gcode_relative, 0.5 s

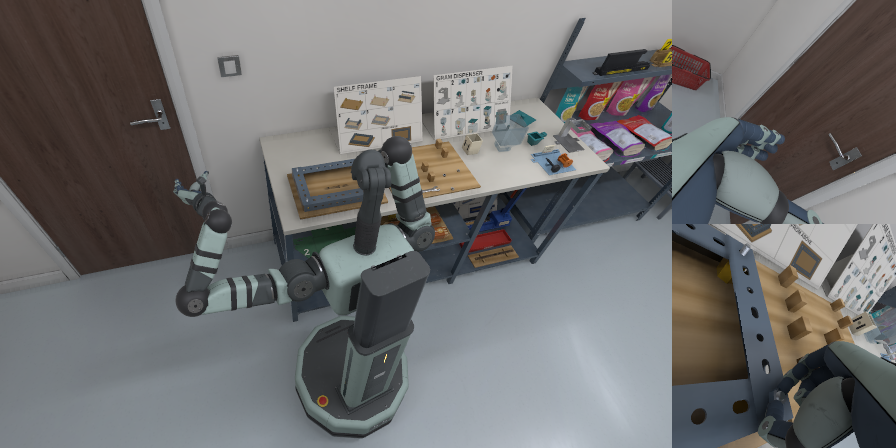R 421 -297 884, -1 0 -100, 48 -88 -1, 3, tips 15 27 90, 16 48 92, 6 37 60, -8 34 53. L 463 396 1181, 93 -38 -5, -34 -88 34, 81, tips 13 10 103, 18 -89 104, 3 -89 105, -11 -90 102. Base. Camera -537 438 2081, 55 -31 -77, -45 -89 4

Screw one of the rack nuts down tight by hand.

T1 G91 G1 X0.0 Y0.0 Z0.0 A0.0 B0.0 C0.0 S6.4
T1 M100 (thumb) -8.9 -0.8 -0.8
T1 M100 (index) 7.9 1.5 -0.7
